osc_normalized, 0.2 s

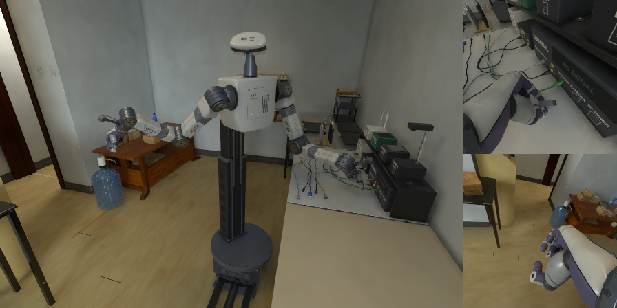R -191 -692 288, 4 -33 -94, -99 -13 0, 11, tips 17 28 106, 17 66 108, 7 43 74, -10 40 66, -21 39 59. L 558 377 71, 43 24 -87, 48 -88 0, 3, tips 14 -35 124, 16 -60 126, 6 -45 63, -10 -43 56, -22 -42 51. Base. Camera 1029 -828 719, -75 54 -39, 59 81 -1

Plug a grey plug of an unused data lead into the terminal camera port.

[0.000, 0.000, 0.000, 0.000, 0.000, 0.000, 0.76, 0.000, 0.000, 0.000, 0.000, 0.000, 0.000, 0.000, 0.000, 0.000, 0.000, 0.000, 0.000, 0.000, 0.000, 0.000, 0.033, -0.018, -0.045, -0.007, 0.001, 0.205, 1.00, 0.000, 0.000, 0.000, 0.000, 0.000, 0.000, 0.000, 0.000, 0.000, 0.000, 0.000, 0.000, 0.000, 0.000, 0.000, 0.000, 0.000, 0.000]
